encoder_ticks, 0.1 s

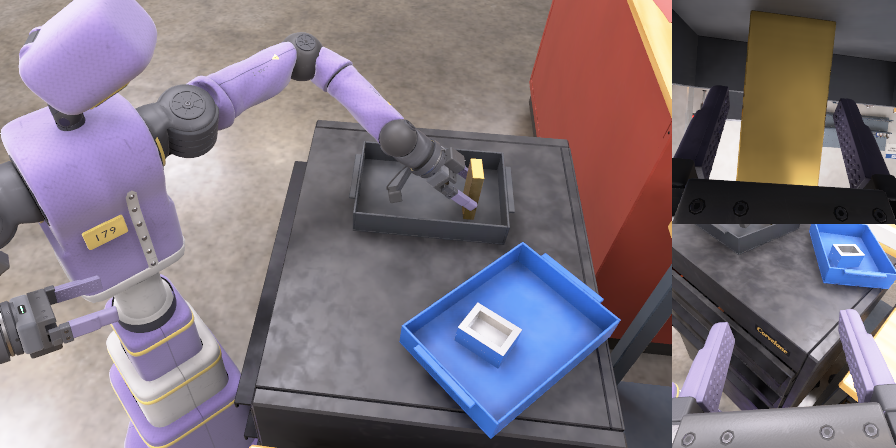R joints 24 43 10 133 -62 74 -43, 263 -84 239, 10 98 -18, 96 -5 29, 68. L joints 72 103 -92 94 40 -37 74, 300 563 62, 52 57 -64, -74 67 0, 68. Torso joints 438. Camera 773 -110 856, -52 40 -75, 61 79 0
2323,2536,2157,3565,1343,2889,1562,68,2872,3216,1003,3120,2500,1624,2889,68,438

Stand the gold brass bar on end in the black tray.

2323,2536,2157,3565,1343,2889,1563,68,2874,3230,1016,3139,2512,1610,2875,68,438
